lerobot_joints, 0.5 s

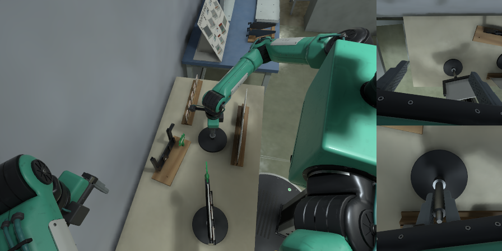R joints 49 36 -78 115 -125 92 54, 444 -113 111, 0 0 -100, 35 -94 0, 17. L joints 119 65 -100 99 105 -105 34, 544 424 515, 0 0 -100, 0 -100 0, 110. Torso joints 779. Base. Camera 273 397 996, 27 -46 -84, -91 -40 -8
{"right_j1.pos": 49.1, "right_j2.pos": 35.5, "right_j3.pos": -77.9, "right_j4.pos": 114.5, "right_j5.pos": -125.2, "right_j6.pos": 91.5, "right_j7.pos": 54.3, "right_grip.pos": 16, "left_j1.pos": 119.3, "left_j2.pos": 65.5, "left_j3.pos": -99.8, "left_j4.pos": 98.6, "left_j5.pos": 104.6, "left_j6.pos": -104.8, "left_j7.pos": 34.0, "left_grip.pos": 100, "t1.pos": 779.5, "forward.pos": 0.0, "left.pos": 0.0, "turn_left.pos": 0.0}

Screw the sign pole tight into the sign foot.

{"right_j1.pos": 38.7, "right_j2.pos": 32.7, "right_j3.pos": -65.8, "right_j4.pos": 114.8, "right_j5.pos": -131.9, "right_j6.pos": 99.0, "right_j7.pos": 116.7, "right_grip.pos": 0, "left_j1.pos": 119.3, "left_j2.pos": 65.6, "left_j3.pos": -99.9, "left_j4.pos": 98.7, "left_j5.pos": 104.5, "left_j6.pos": -104.7, "left_j7.pos": 34.0, "left_grip.pos": 100, "t1.pos": 780.5, "forward.pos": 0.0, "left.pos": 0.1, "turn_left.pos": 0.0}
